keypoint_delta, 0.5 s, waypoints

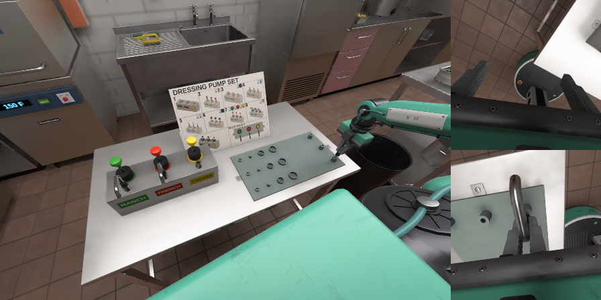R 498 577 511, -5 100 -1, 38 1 -92, 10. L -529 373 95, 0 100 0, 74 0 67, 110. Base. Head -27 48. Camera 649, 0 75 66, 100 0 0

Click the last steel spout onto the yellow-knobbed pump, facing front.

R425448484507501495491501511 L500500500500500500500500500 B500500500 E501500
